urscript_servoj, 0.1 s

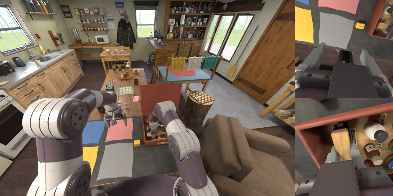R joints -9 54 19 83 0 25 -81, 490 -121 83, 0 0 -100, 100 0 0, 34. L joints -9 16 7 104 0 53 9, 433 132 357, 0 0 -100, 0 -100 0, 94. Torso joints 807. Base. Camera 28 -11 894, 77 -10 -63, -13 -99 0
servoj([-0.1575, 0.9378, 0.3274, 1.4476, -0.0024, 0.4307, -1.4072]) # right
rq_move(162) # right
servoj([-0.1526, 0.2779, 0.1247, 1.8115, -0.0002, 0.9273, 0.1526]) # left
rq_move(0) # left
set_torso([0.807])
set_base([0.000, 0.000, 0.0000])

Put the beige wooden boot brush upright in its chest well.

servoj([-0.1576, 0.9534, 0.3291, 1.4364, -0.0017, 0.4234, -1.4076]) # right
rq_move(174) # right
